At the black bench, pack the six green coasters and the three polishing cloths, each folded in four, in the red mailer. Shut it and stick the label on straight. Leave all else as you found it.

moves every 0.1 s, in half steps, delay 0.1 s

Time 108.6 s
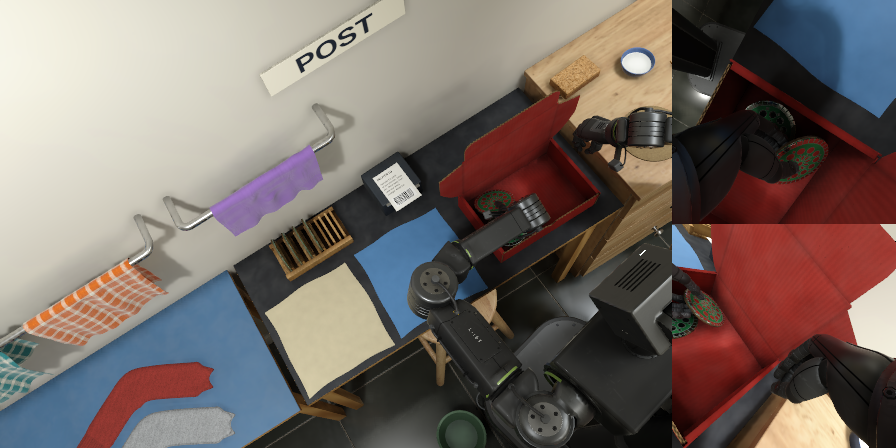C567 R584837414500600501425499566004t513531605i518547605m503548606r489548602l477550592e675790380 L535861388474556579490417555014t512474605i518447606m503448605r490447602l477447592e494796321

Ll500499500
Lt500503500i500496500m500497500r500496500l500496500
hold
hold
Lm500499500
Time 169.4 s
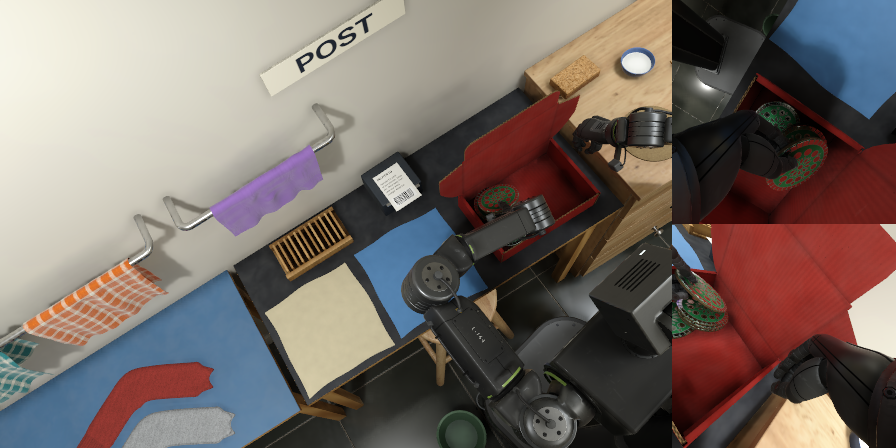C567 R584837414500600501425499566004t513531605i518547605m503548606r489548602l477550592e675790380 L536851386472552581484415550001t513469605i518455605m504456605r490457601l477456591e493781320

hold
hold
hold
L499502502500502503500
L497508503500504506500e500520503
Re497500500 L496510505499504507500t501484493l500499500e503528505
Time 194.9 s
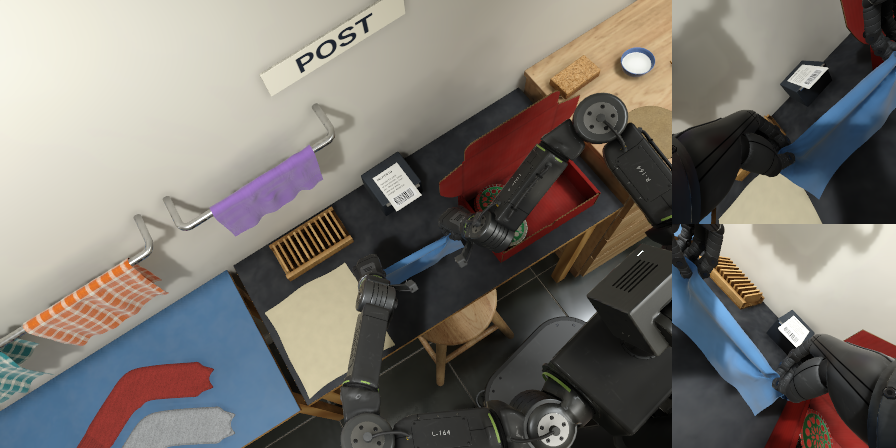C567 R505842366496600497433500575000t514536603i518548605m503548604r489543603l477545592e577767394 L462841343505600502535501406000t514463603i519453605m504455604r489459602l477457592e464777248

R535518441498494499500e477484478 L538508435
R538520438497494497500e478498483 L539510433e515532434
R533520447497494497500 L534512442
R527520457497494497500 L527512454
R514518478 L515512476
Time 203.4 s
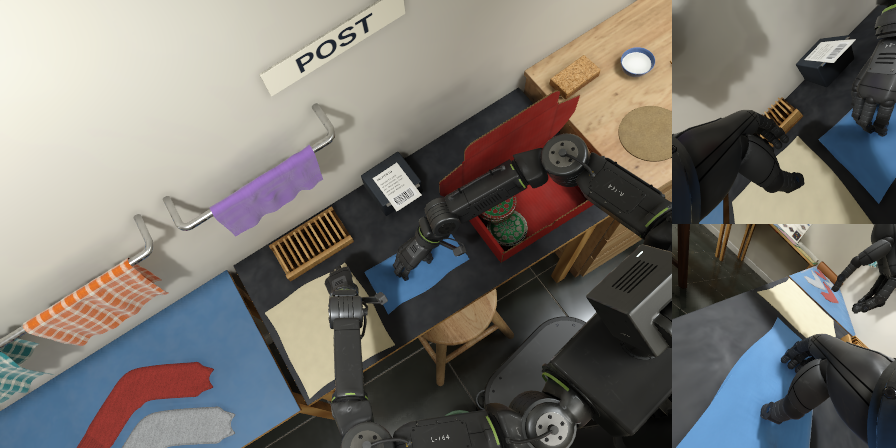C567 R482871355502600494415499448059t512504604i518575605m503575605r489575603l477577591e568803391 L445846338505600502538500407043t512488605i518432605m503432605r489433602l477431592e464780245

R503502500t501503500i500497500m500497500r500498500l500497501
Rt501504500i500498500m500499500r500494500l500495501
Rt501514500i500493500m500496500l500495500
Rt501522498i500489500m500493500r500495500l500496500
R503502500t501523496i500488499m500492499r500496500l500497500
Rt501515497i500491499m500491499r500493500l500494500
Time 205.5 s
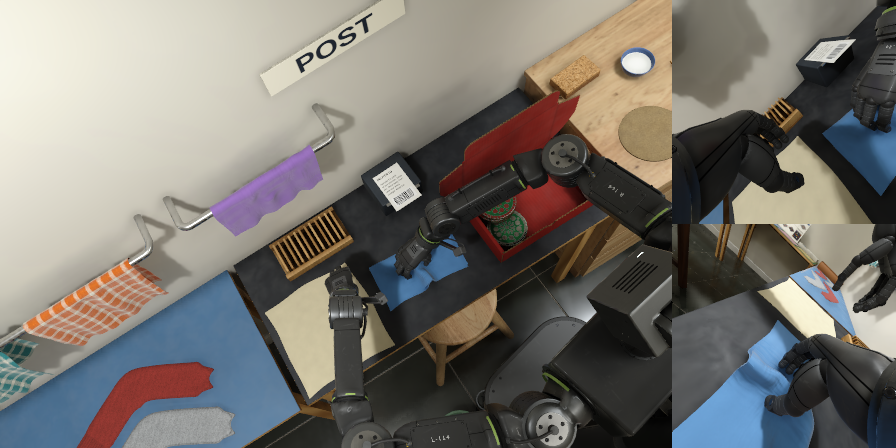C567 R482872355502600495415499448038t513514604i518565606m503564605r490564602l477566592e568803390 L445846338505600502538500407043t512488605i518432605m503432605r489433602l477431592e464780245

Rt500505500i500494500r500495500l500496500
Rt500508500i500492500m500493500r500495500l500493500
Rt500512500i500494500r500495500l500490500
Rt500506500i500494500m500495500r500495500l501495500
Rt500507499i500494500m500494500r500495500l501494500
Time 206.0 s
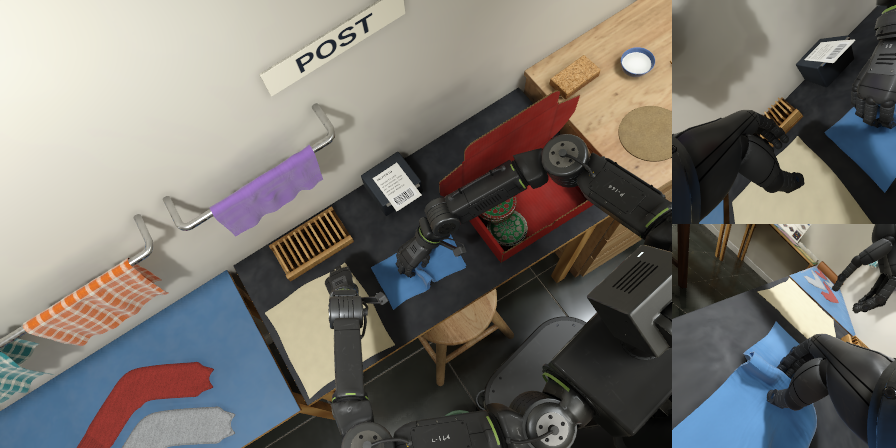C567 R482871355502600495415499448021t513522605i518555606m503556605r490556602l476555592e568803390 L445846338505600502538500407043t512488605i518432605m503432605r489433602l477431592e464780245

Rt500508499i500494500r500495500l500494500
R503502500i500493500m500495500r500495500l500494500
Rt500506500i500493500m500495500r500495500l500494500
Rt500506500i500493499m500495500r500494500l500494500
Rt500506500i500492498m500495500r500494500l500494500
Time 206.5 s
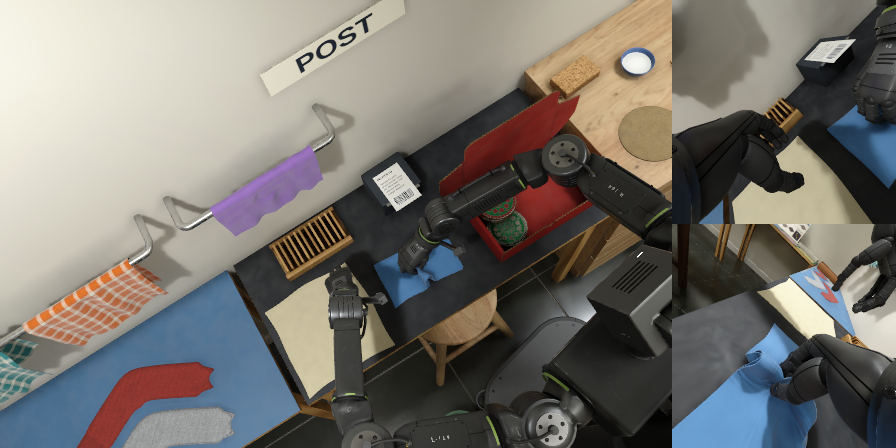C567 R482871355502600495415499448006t513529605i518546606m503548605r490548602l477547592e568803390 L445846338505600502538500407043t512488605i518432605m503432605r489433602l477431592e464780245

Rt500508499i500493498m500495500r500494500l500494499
Rt500504499m500494500r500494500
Ri499497499m500494499r500495499
Rt500512497i499495498m500497498
Rt502521493i499491496m500496497
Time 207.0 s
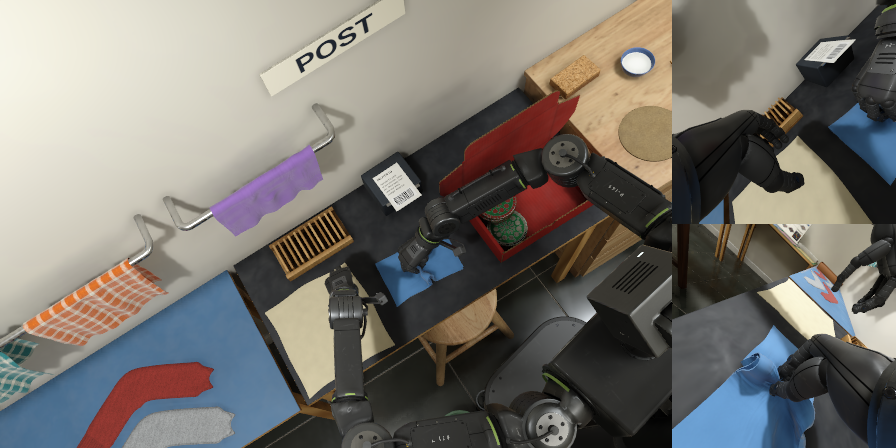C567 R482871355502600495415499448001t513528606i518542605m503543606r489539602l476540591e568803391 L445846338505600502538500407043t512488605i518432605m503432605r489433602l477431592e464780245

Rt503529488i498487494m501495496
Rt503529488i498486494m501494497
hold
Rt503528488
hold
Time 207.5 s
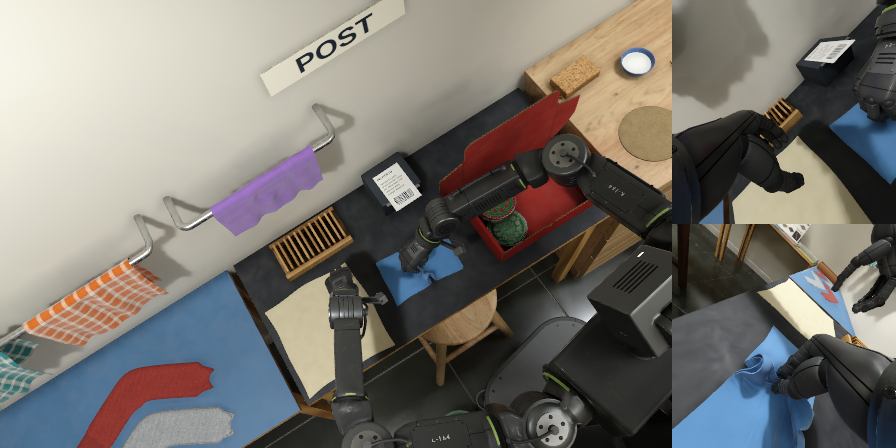C567 R482871355502600495415499448000t511531606i516542605m504543605r489539602l476540591e568803391 L445846338505600502538500407043t512488605i518432605m503432605r489433602l477431592e464780245

hold
Ri500486494
hold
R503502500
R503498500
R503490500
R503484500
R503476500
R504472498
R503470500
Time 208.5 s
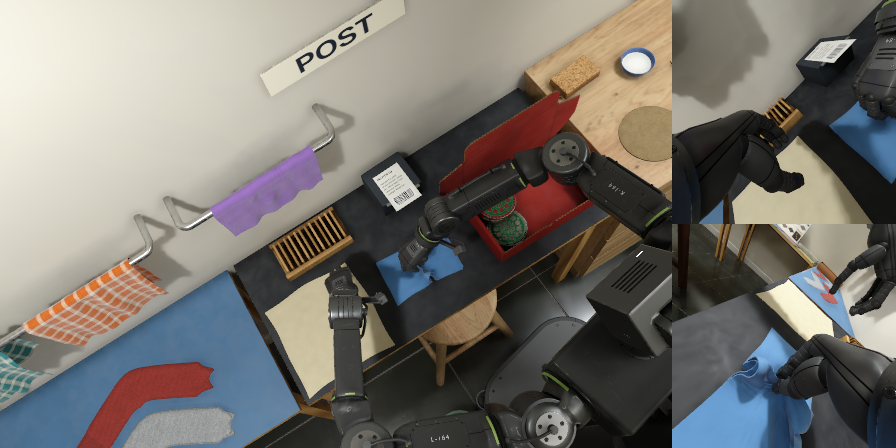C567 R482870355502600495415499448000t511532605i516542605m504543605r489539602l476540591e568802391 L445846338505600502538500407043t512488605i518432605m503432605r489433602l477431592e464780245

R503470500
R503476500
hold
hold
hold
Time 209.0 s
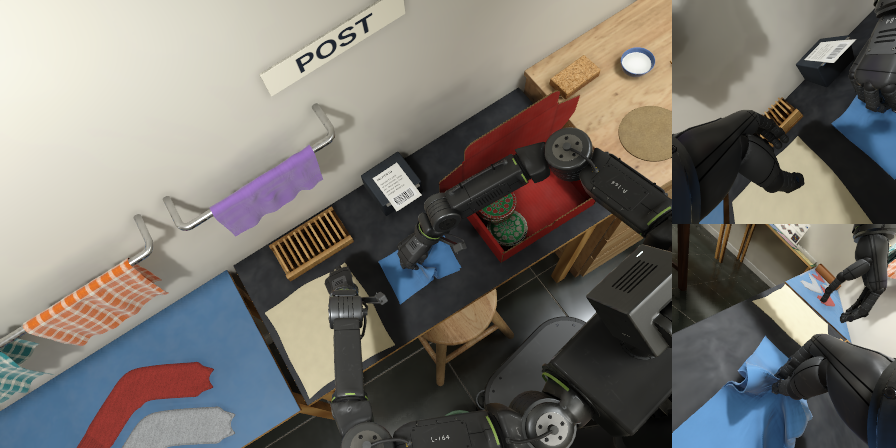C567 R483864355502600495415499448000t511532605i516542605m504543605r489539602l476540591e569799392 L445846338505600502538500407043t512488605i518432605m503432605r489433602l477431592e464780245

hold
R503492500
R503486500
R503476500
R503470500
R501466498e497480500
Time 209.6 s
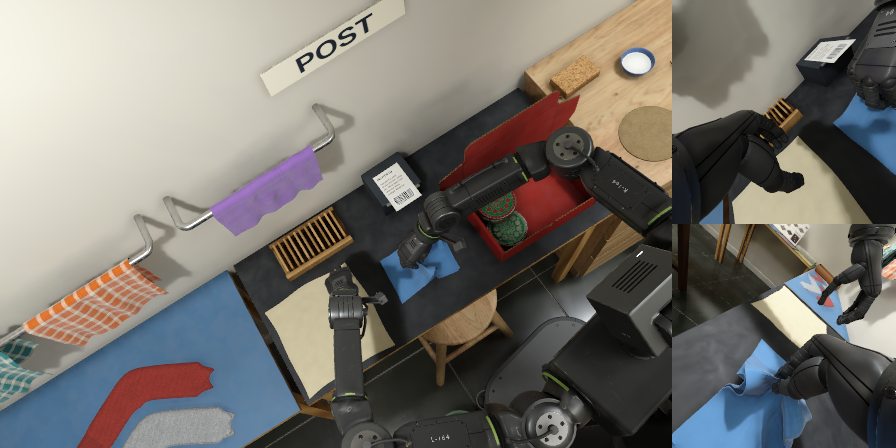C567 R483861355502600495415499448000t511532605i516542605m504543605r489539602l476540591e569798392 L445846338505600502538500407043t512488605i518432605m503432605r489433602l477431592e464780245

R501466498e502476501
R503466500
R503466500
R503472500
R503480500
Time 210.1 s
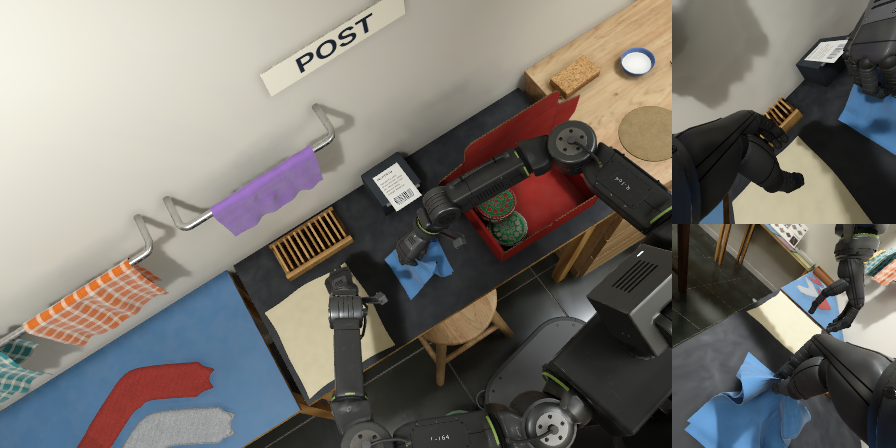C567 R482854355502600495415499448000t511532605i516542605m504543605r489539602l476540591e569793393 L445846338505600502538500407043t512488605i518432605m503432605r489433602l477431592e464780245

R503488500
hold
hold
hold
R504484498
R506470500
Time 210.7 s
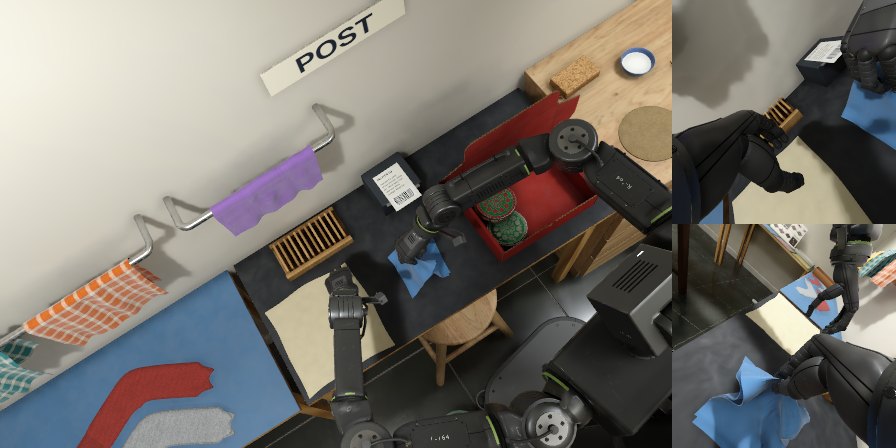C567 R482853355502600495415499448000t511532605i516542605m504543605r489539602l476540591e570792393 L445846338505600502538500407043t512488605i518432605m503432605r489433602l477431592e464780245

R507450498
R507440498
R508432497
R510430495e509458502
R515432497500504500500e515452505
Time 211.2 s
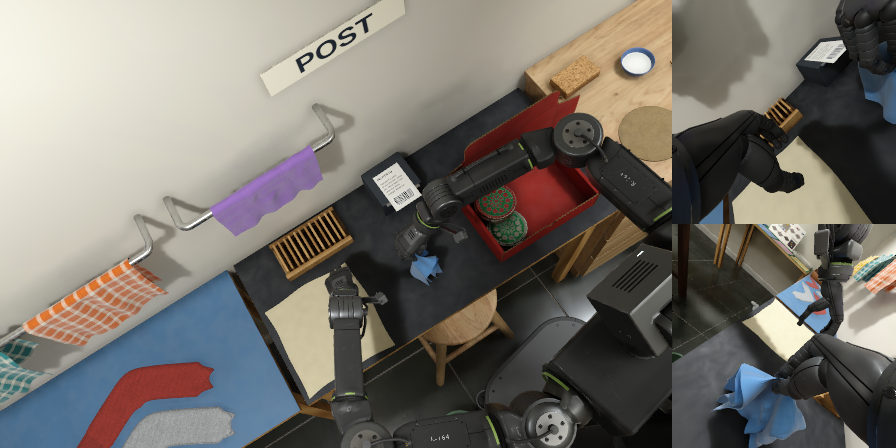C567 R483843355502600495415499448000t511532605i516542605m504543605r489539602l476540591e571787394 L445846338505600502538500407043t512488605i518432605m503432605r489433602l477431592e464780245

R524436500500510500500e522452508
R536440505501514498500
R547444507501514498500
R550448509501514498500
R547454507500512500500
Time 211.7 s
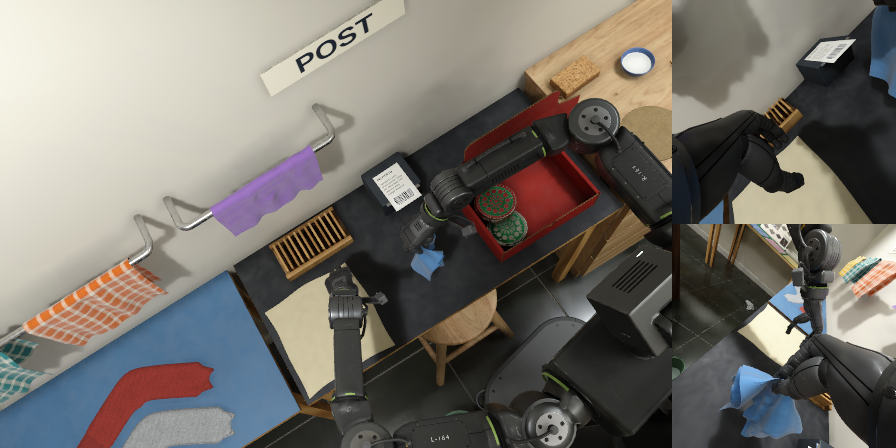C567 R488829355502600495411499454000t511532605i516542605m504543605r489539602l476540591e577776396 L445846338505600502538500407043t512488605i518432605m503432605r489433602l477431592e464780245

R537464506500510500500
R529472504500508500500
R519482503
hold
hold
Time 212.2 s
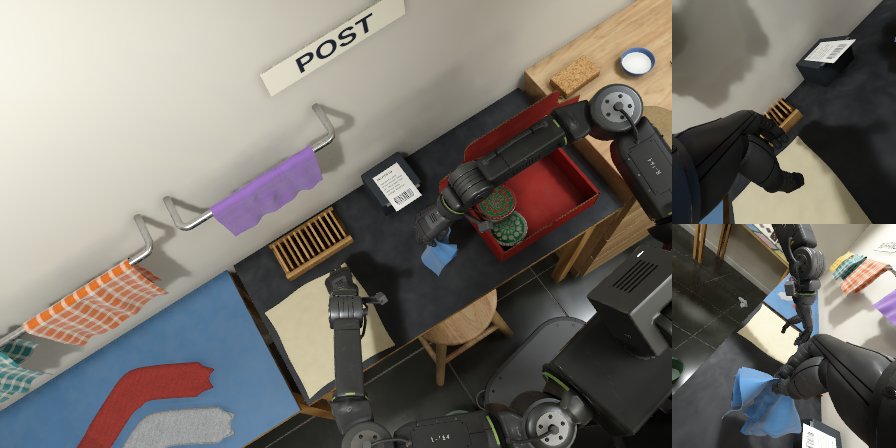C567 R496822356501600496408499461000t511532605i516542605m504543605r489539602l476540591e584770399 L445846338505600502538500407043t512488605i518432605m503432605r489433602l477431592e464780245

hold
hold
hold
hold
hold
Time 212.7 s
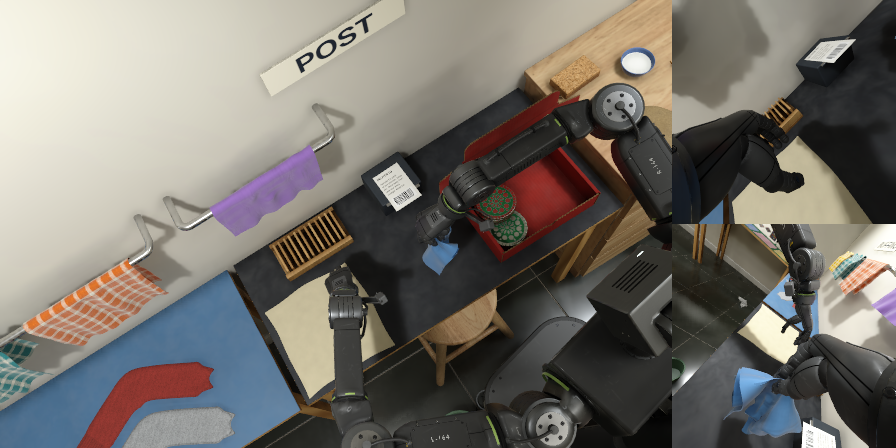C567 R496822356501600495408499461000t511532605i516542605m504543605r489539602l476540591e584770399 L445846338505600502538500407043t512488605i518432605m503432605r489433602l477431592e464780245

hold
hold
hold
hold
hold
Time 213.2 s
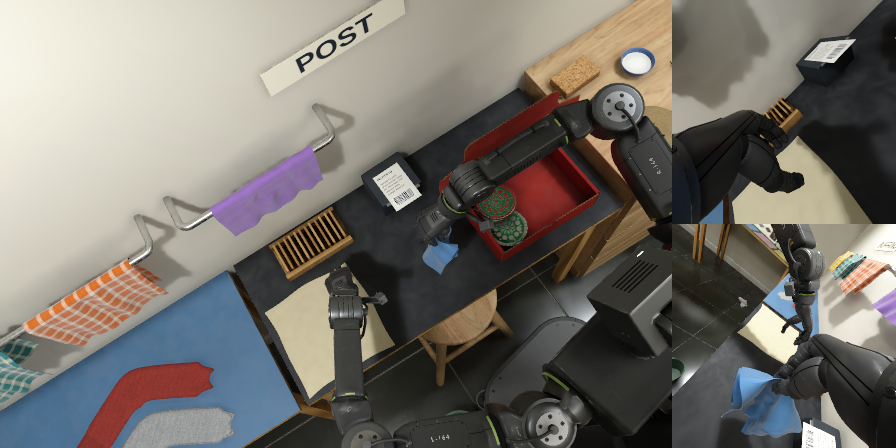C567 R496822356501600495408499461000t511532605i516542605m504543605r489539602l476540591e584770399 L445846338505600502538500407043t512488605i518432605m503432605r489433602l477431592e464780245

hold
hold
hold
hold
hold
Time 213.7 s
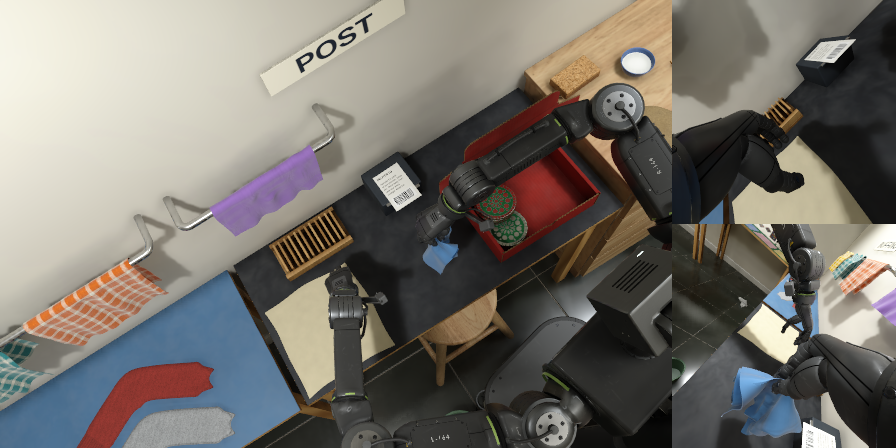C567 R496822356501600495408499461000t511532605i516542605m504543605r489539602l476540591e584770399 L445846338505600502538500407043t512488605i518432605m503432605r489433602l477431592e464780245

hold
R519498511
R540498524e537500516
R567498539e563500525
R582498549e583502530
R592498556
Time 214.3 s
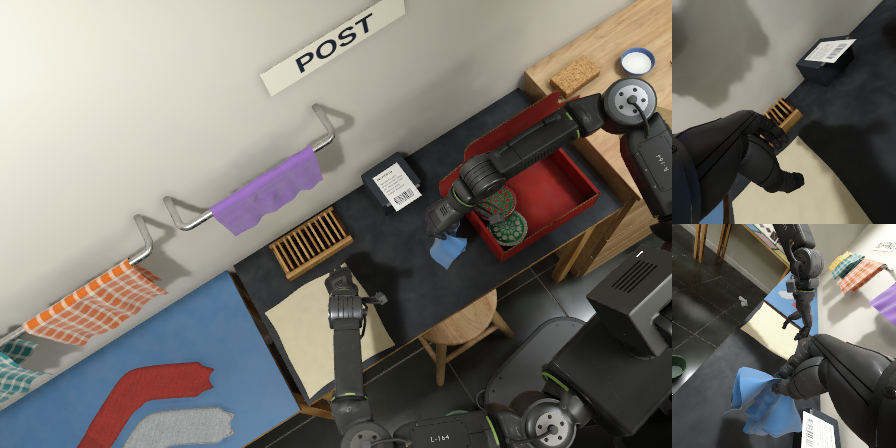C567 R503821361501600495408499461000t511532605i516542605m504543605r489539602l476540591e590770401 L445846338505600502538500407043t512488605i518432605m503432605r489433602l477431592e464780245

R598498558
R601498561
R601498561
R601498561e605522507
R598498561500498497500e603520500
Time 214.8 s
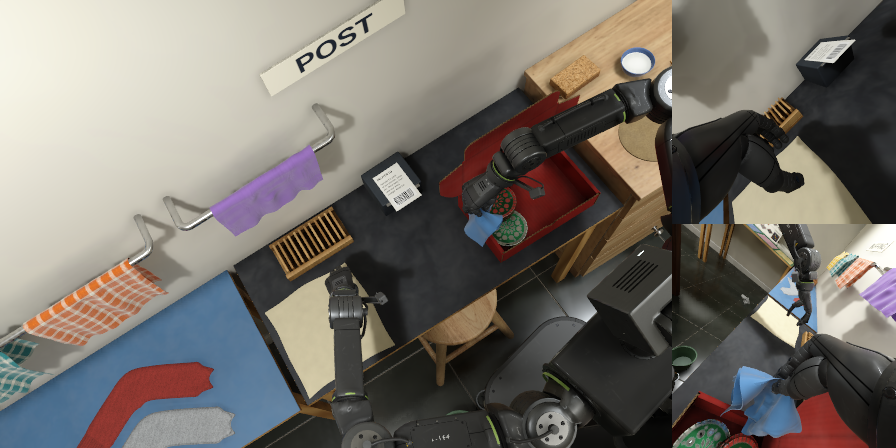C567 R521821372500600495408499461000t511532605i516542605m504543605r489539602l476540591e613773406 L445846338505600502538500407043t512488605i518432605m503432605r489433602l477431592e464780245

R598500561500496497500e603524494
R598500561500494497500e600528489
R602500562500492497500e599530483
R604500563500492497500e596532478
R605502565500492497500e590530472
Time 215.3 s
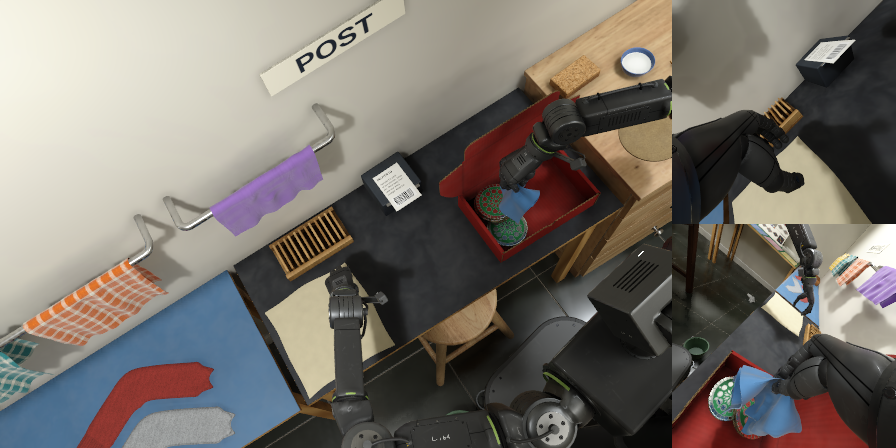C567 R544821387501600495409499458000t511532605i516542605m504543605r489539602l476540591e636779405 L445846338505600502538500407043t512488605i518432605m503432605r489433602l477431592e464780245

R601504564500490497500e582526470
R594504560501490498500
R583506554500490500500
R568508543500492500500
R555510534500492497500
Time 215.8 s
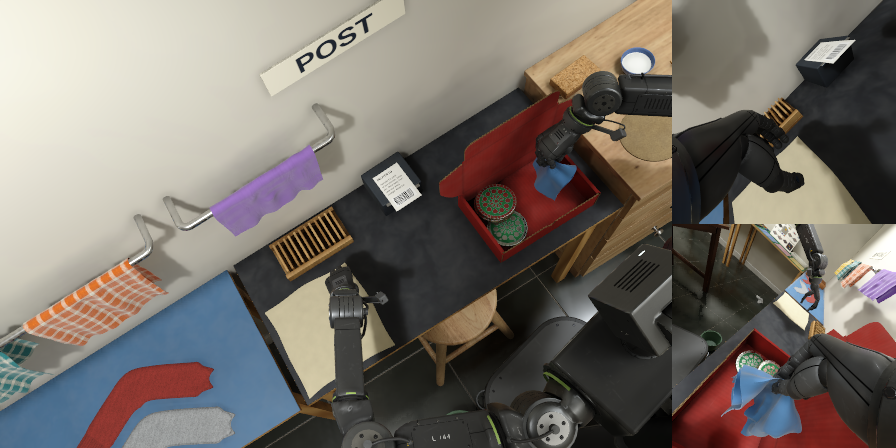C567 R565822399501600495412499452000t511532605i516542605m504543605r489539602l476540591e654785398 L445846338505600502538500407043t512488605i518432605m503432605r489433602l477431592e464780245

R543522527
R534536522
R527554518
R521562516
R515564510
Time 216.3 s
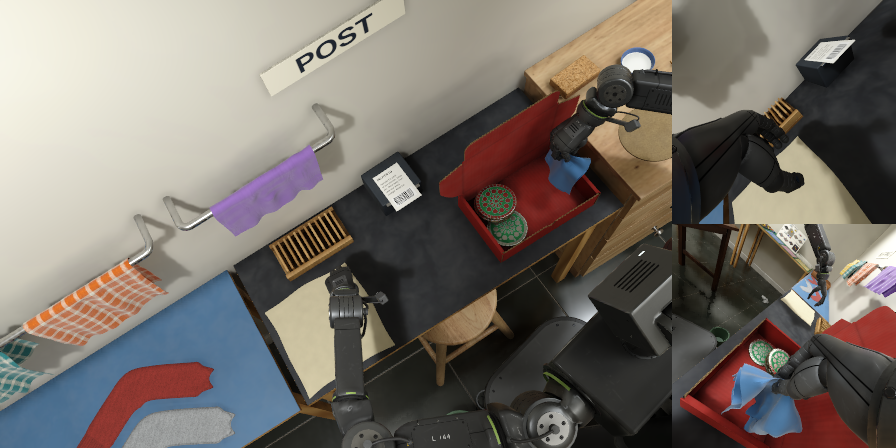C567 R573830405503600495414500449000t511532605i516542605m504543605r489539602l476540591e659788395 L445846338505600502538500407043t512488605i518432605m503432605r489433602l477431592e464780245

R510560506
R504552501
R500546497
R495538493
R489530491
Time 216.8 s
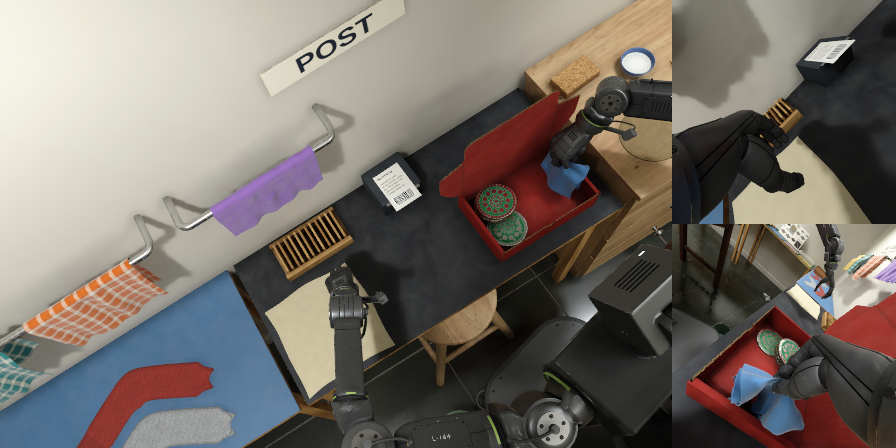C567 R574842406503600495414500449000t511532605i516542605m504543605r489539602l476540591e660790395 L445846339505600502538500407043t512488605i518432605m503432605r489433602l477431592e464780245

R482522487
R475516483
R473516479
R471516478
R473518479
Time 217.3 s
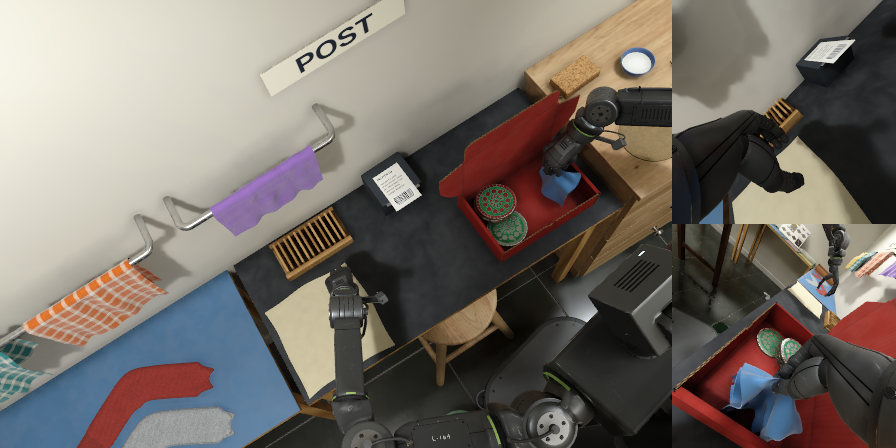C567 R570847403503600495414500449000t511532605i516542605m504543605r489539602l476540591e657791397 L445846339505600502538500407043t512488605i518432605m503432605r489433602l477431592e464780245

R475520483e477496514
R476522485e477496514
R479524484e478498513
R479524484e478504513
R479524484e477504512
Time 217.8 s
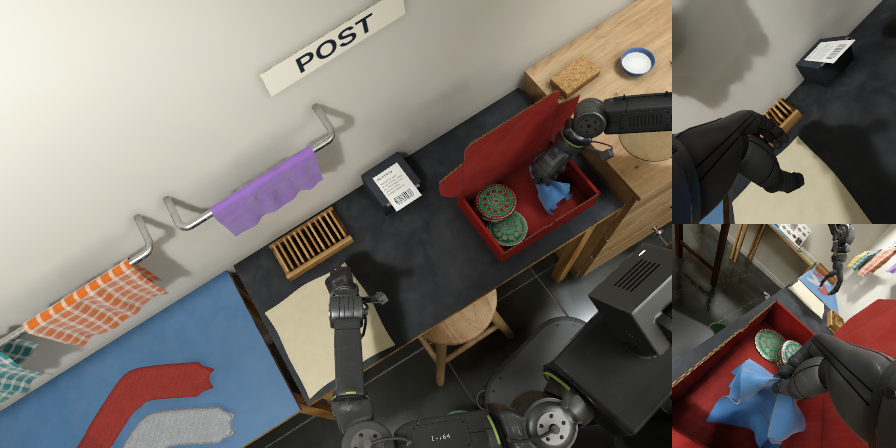C567 R564852400503600495414500449000t511532605i516542605m504543605r489539602l476540591e652790399 L445846338505600502538500407043t512488605i518432605m503432605r489433602l477431592e464780245

R479526484e477504512
R481526486e474504512
R481528486
R482528487
R482528487
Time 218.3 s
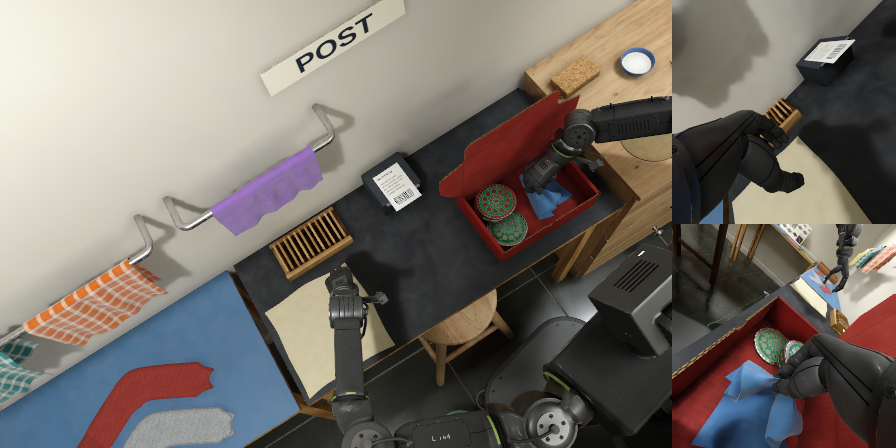C567 R559858397503600495414500449000t511532605i516542605m504543605r489539602l476540591e647791402 L445846338505600502538500407043t512488605i518432605m503432605r489433602l477431592e464780245

R483528486
R483528486
R485526487
R487524491
R489522491
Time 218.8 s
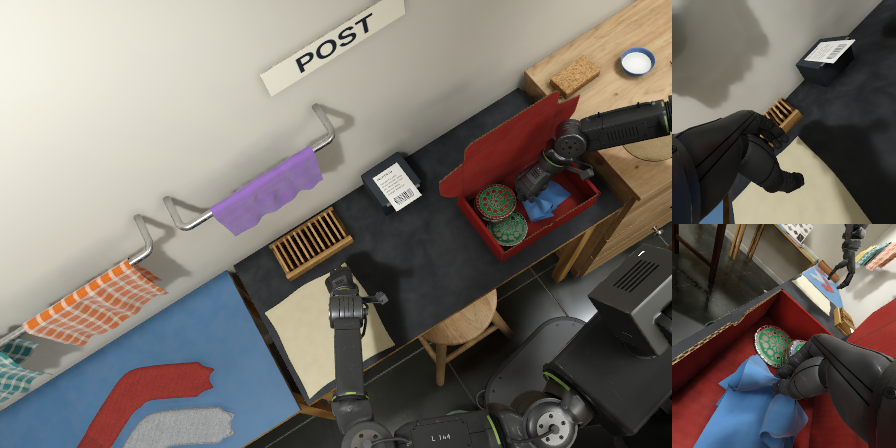C567 R555864395503600495414500449000t511532605i516542605m504543605r489539602l476540591e642793404 L445846338505600502538500407043t512488605i518432605m503432605r489433602l477431592e464780245

R492518493
R494514495
hold
hold
R500500497t504524490i500488495m500495497
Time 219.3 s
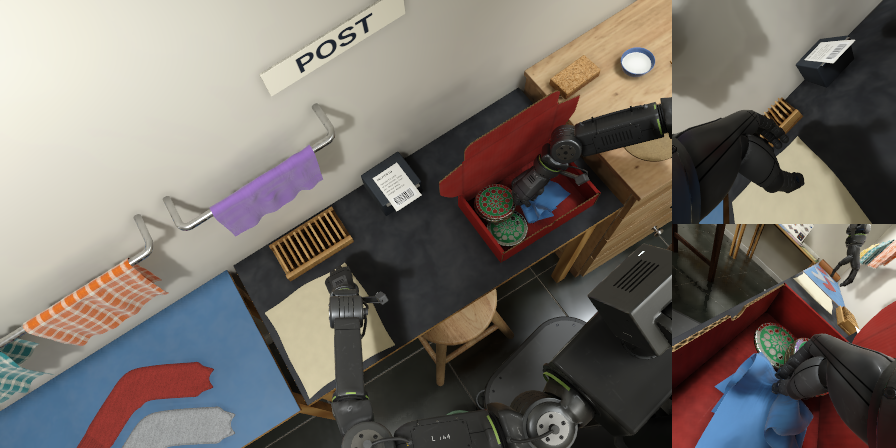C567 R554867394503600495414500449000t511532605i516542605m504543605r489539602l476540591e639795405 L445846338505600502538500407043t512488605i518432605m503432605r489433602l477431592e464780245

Rt503518494i500491497m500497499
Rt503515495i501492497
Rt503518494i501491497
Rt503520493i499489496m500496498
Rt503522491i498489495m500495497
R503498500t504525489i498487494m500494497
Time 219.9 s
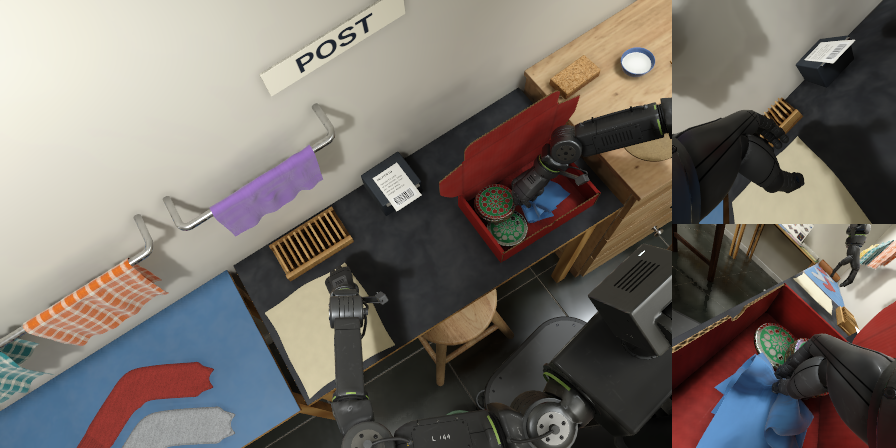C567 R554867394503600496414500449000t511532605i518542605m503543606r489538602l476540591e639795405 L445846338505600502538500407043t512488605i518432605m503432605r489433602l477431592e464780245

R507488504t504527488i497486493m501493496
R513474506i496487494
R521458510t504523491i498488495m501494497
R528448511t503516494i498491496m500495498
R532440515t503515495i498492497
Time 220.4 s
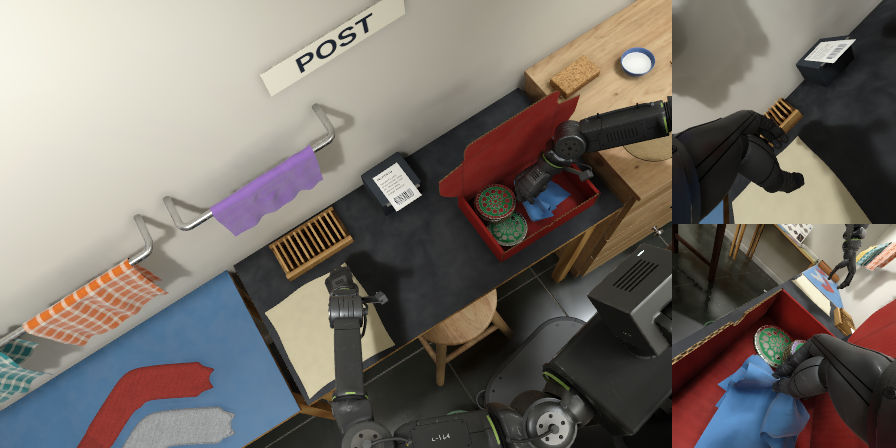C567 R556863395503600496414500450000t511534605i519541605m503544606r489539602l476540591e642794404 L445846338505600502538500407043t512488605i518432605m503432605r489433602l477431592e464780245

R534434516t503518493i497491496
R532430518t503521492i497490496m501494497
R530424518t504523491i498489495
R528416516t505525489i499487494m501493496
R528410516500500500500t505527488i499485493m501492496
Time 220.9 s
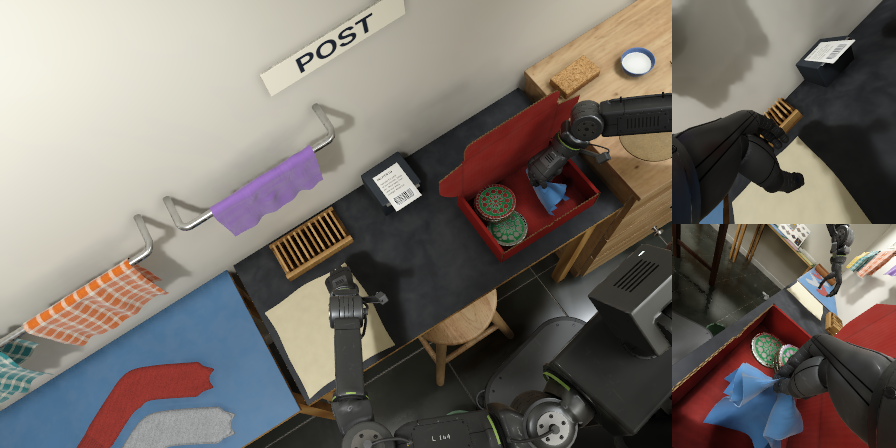C567 R563848399502600496414500450000t509534605i516542605m503544606r489539602l476540591e651791400 L445846338505600502538500407043t512488605i518432605m503432605r489433602l477431592e464780245

R525408517e523480486
R528410516e519480487
R530420518
R533432520
R542446525498506499500
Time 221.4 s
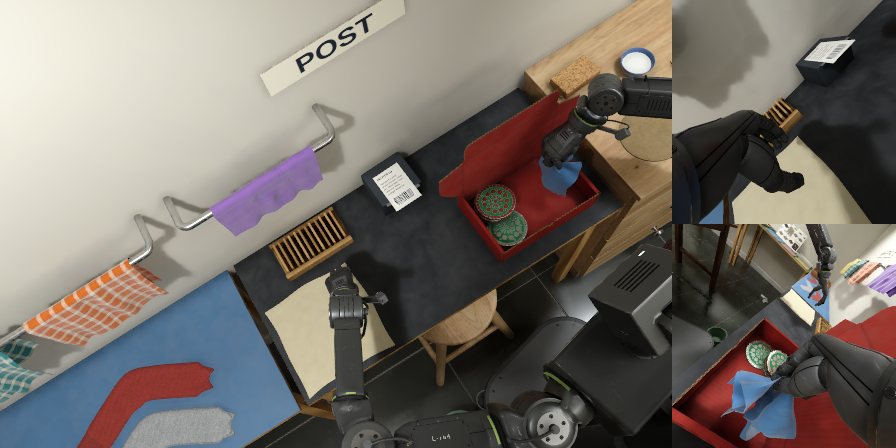C567 R569829403502600496414500450000t510534605i519541605m503544606r489539602l476540591e657787397 L445846338505600502538500407043t512488605i518432605m503432605r489433602l477431592e464780245

R551460533500510500500
R562470541500516500500
R571476546500516500500
R576480547500518500500
R576486547498518499500
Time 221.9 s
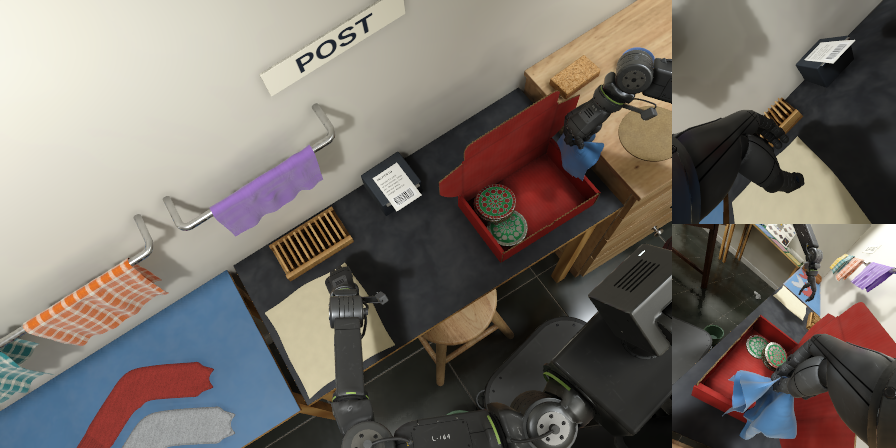C567 R581822411501600495409499458000t510534605i519541605m503544606r489539602l476540591e664788391 L445846338505600502538500407043t512488605i518432605m503432605r489433602l477431592e464780245

R573494547500514497500
R570502545501510498500
R565508544501506498500
R565512544501506498500e517492483 Le502500504
R553518533501506498500e512486486 Le500500503
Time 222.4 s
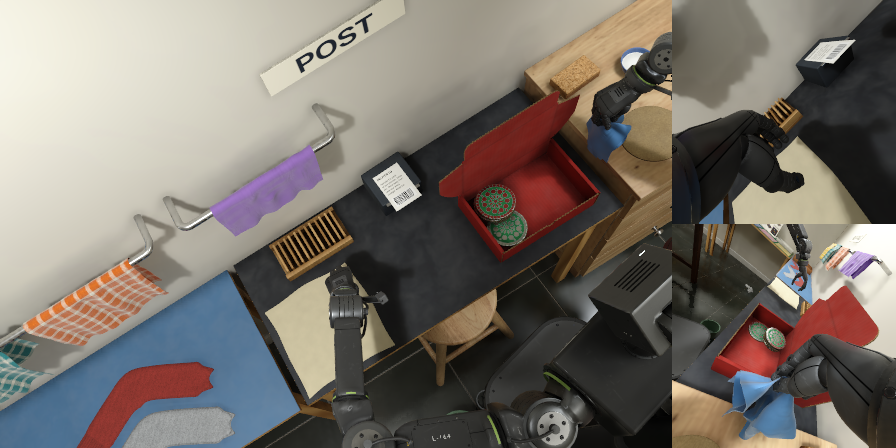C567 R596821421501600495406499466000t510534605i519541605m503544606r489539602l476540591e671791386 L445846339505600502538500407043t512488605i518432605m503432605r489433602l477431592e464780245

R534522519e508488488
R509526502500504500500t504524490i497487494m501492496e502496494
R489530491t504517494i498491496m501494497e497500500
R475536481t503514496i498492497m500495498
R466542476501500498500
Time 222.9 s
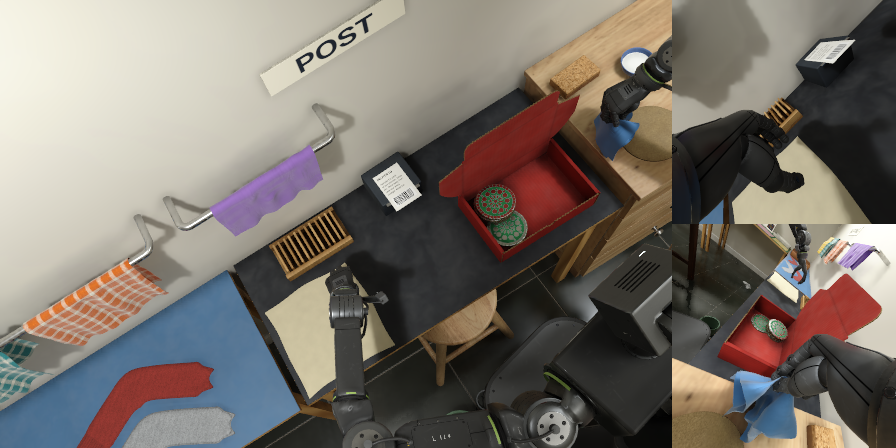C567 R600827424501600495405499469000t511534605i519541605m504544606r489539602l476540591e673789383 L445846339505600502538500407043t512488605i518432605m503432605r489433602l477431592e464780245

R463542473t503514495
R463540473500498500500t503515494i498491496m501494497
R465538473500494500500t504518494i498489496m501493497
R465534473500492500500t504515495i498491496m501494497
R467534474502490501500t503514495
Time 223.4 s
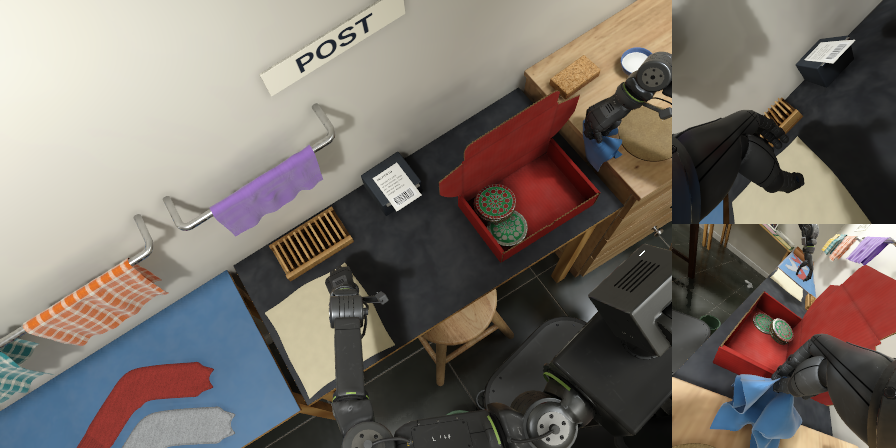C567 R592836419502600495406500467000t510534605i518541605m503544606r489539602l476540591e671790385 L445846339505600502538500407043t512488605i518432605m503432605r489433602l477431592e464780245

R465532473502488501500
R467530474502488501500
R470526477500490500500
R475522481499492502500
R479516484499494502500
